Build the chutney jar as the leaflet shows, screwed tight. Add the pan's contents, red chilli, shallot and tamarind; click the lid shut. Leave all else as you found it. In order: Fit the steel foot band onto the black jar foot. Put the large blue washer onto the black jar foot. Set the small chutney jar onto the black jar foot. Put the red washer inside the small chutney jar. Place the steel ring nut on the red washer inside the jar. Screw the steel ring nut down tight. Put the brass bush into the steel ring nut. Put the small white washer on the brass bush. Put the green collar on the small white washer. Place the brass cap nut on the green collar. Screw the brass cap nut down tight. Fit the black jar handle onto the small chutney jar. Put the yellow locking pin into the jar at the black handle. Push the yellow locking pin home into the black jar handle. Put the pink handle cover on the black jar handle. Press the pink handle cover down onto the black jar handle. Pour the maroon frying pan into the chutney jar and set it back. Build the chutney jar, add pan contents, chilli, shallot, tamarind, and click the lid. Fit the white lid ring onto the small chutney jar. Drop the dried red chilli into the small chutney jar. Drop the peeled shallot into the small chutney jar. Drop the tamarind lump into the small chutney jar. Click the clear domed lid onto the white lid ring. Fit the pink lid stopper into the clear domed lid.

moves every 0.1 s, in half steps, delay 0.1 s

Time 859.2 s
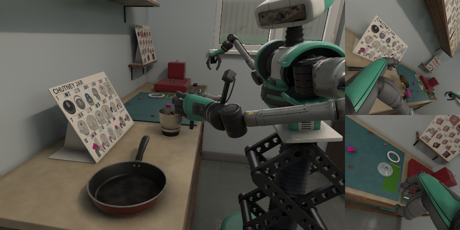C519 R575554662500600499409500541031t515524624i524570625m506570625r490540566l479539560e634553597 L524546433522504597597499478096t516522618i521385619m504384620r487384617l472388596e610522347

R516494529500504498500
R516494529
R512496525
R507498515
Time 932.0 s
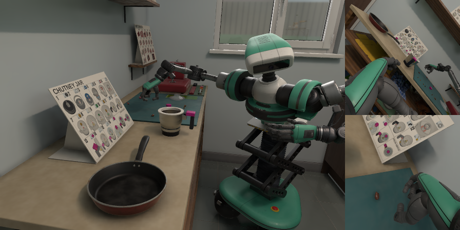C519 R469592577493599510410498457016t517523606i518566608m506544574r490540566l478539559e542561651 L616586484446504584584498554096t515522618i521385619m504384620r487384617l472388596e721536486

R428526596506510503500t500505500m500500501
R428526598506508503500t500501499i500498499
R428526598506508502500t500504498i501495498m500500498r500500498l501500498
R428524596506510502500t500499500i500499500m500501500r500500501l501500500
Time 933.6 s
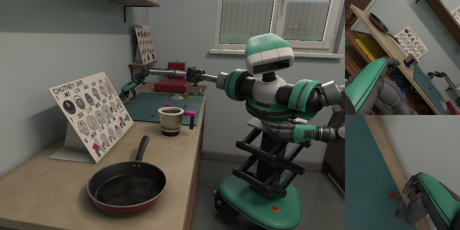C519 R431606630493597524404500472011t517529606i517565608m506544574r490540566l479539559e539563646 L616586484446504584584498554096t515522618i521385619m504384620r487384617l472388596e721536486

hold
R500500500
hold
hold
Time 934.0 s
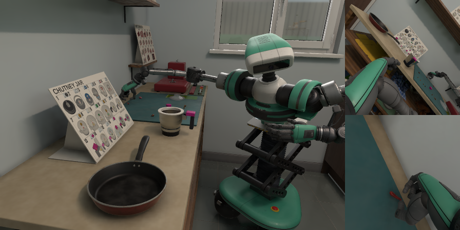C519 R431606630493597524404500472011t517529606i517565608m506544574r490540566l479539559e539563646 L616586484446504584584498554096t515522618i521385619m504384620r487384617l472388596e721536486

R502504498
R502506496500502500500
R502508496
R502508496500502500500
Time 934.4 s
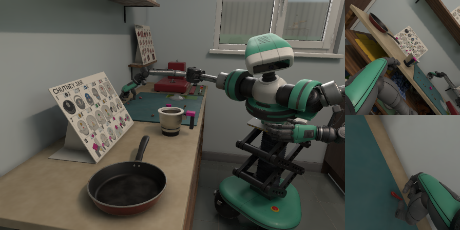C519 R431607629493597524404500472011t517529606i517565608m506544574r490540566l479539559e539563646 L616586484446504584584498554096t515522618i521385619m504384620r487384617l472388596e721536486

R502508498500504500500
R502508498
R500508498
R500508500
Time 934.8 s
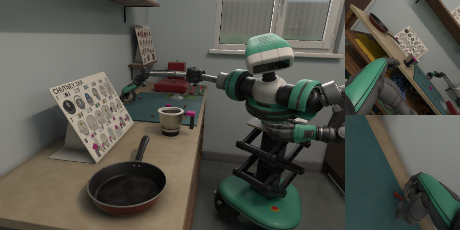C519 R431609629494597524403500474011t517529606i517565608m506544574r490540566l479539559e539563646 L616586484446504584584498554096t515522618i521385619m504384620r487384617l472388596e721536486

R500508500
R502508500
R502506500e500490500
R500504500
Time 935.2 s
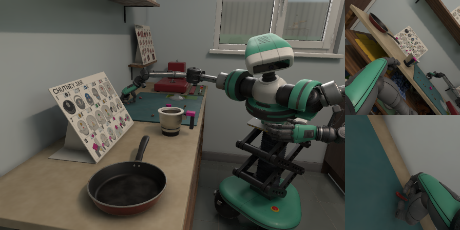C519 R431611628494597524403500474011t517529606i517565608m506544574r490540566l479539559e539564646 L616586484446504584584498554096t515522618i521385619m504384620r487384617l472388596e721536486

R500502500
R500506500
R500504500
R500504500
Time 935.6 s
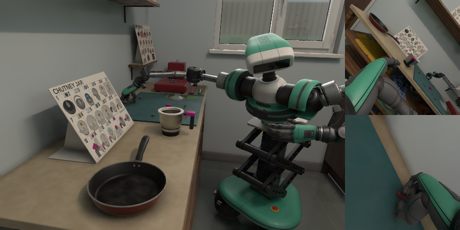C519 R431611628493597524403500474010t517529606i518565607m506544574r490540566l479539559e539562646 L616586484446504584584498554096t515522618i521385619m504384620r487384617l472388596e721536486

R500500500i500500501
hold
hold
Ri500500501
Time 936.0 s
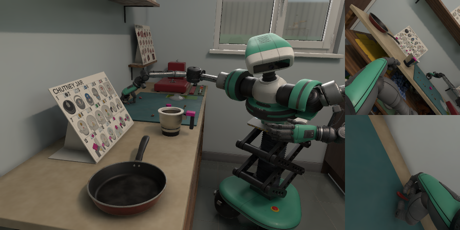C519 R431611628493597524403500474010t517529606i518565607m506544574r490540566l479539559e539562646 L616586484446504584584498554096t515522618i521385619m504384620r487384617l472388596e721536486

hold
hold
hold
Rt500504500i500496500
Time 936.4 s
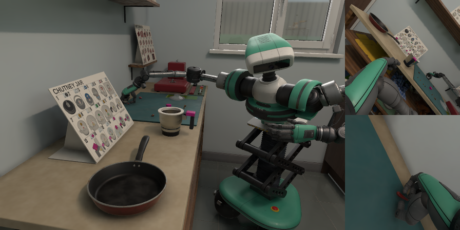C519 R431611628493597524403500474010t517529606i518565608m506544574r490540566l479539559e539562646 L616586484446504584584498554096t515522618i521385619m504384620r487384617l472388596e721536486

Rt500505500i500495500
hold
Ri500495500
Ri500496500
